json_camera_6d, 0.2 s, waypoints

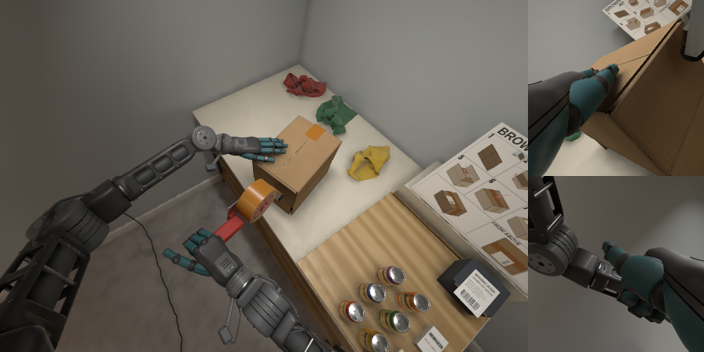R -178 164 498, -74 -10 67, -28 -86 -44, 0, tips 65 95 79, 22 42 72, 5 40 70, -11 41 71. L -16 -52 746, 34 37 86, -92 31 23, 30, tips 55 -104 74, 26 -143 97, 4 -153 102, -18 -145 98. Base. Head 10 62. Camera 1597, 0 -47 -88
{"right": {"position": [-0.178, 0.164, 0.498], "rotation": [-0.615, 0.505, -0.605, -0.276, -0.857, -0.436], "gripper": 0.000, "thumb": [0.065, 0.095, 0.079], "index": [0.022, 0.042, 0.072], "middle": [0.005, 0.040, 0.070], "ring": [-0.011, 0.041, 0.071]}, "left": {"position": [-0.016, -0.052, 0.746], "rotation": [0.179, 0.874, -0.452, -0.922, 0.309, 0.233], "gripper": 0.030, "thumb": [0.055, -0.104, 0.074], "index": [0.026, -0.143, 0.097], "middle": [0.004, -0.153, 0.102], "ring": [-0.018, -0.145, 0.098]}, "base": [0.000, 0.000, 0.000], "head": [0.174, 1.082]}

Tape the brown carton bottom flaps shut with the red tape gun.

{"right": {"position": [-0.179, 0.163, 0.496], "rotation": [-0.629, 0.519, -0.579, -0.291, -0.848, -0.443], "gripper": 0.000, "thumb": [0.065, 0.095, 0.079], "index": [0.022, 0.042, 0.068], "middle": [0.005, 0.042, 0.065], "ring": [-0.011, 0.042, 0.067]}, "left": {"position": [-0.020, -0.044, 0.756], "rotation": [0.188, 0.862, -0.470, -0.944, 0.290, 0.155], "gripper": 0.014, "thumb": [0.055, -0.104, 0.075], "index": [0.028, -0.138, 0.102], "middle": [-0.005, -0.134, 0.118], "ring": [-0.015, -0.140, 0.103]}, "base": [0.000, 0.000, 0.000], "head": [0.174, 1.082]}
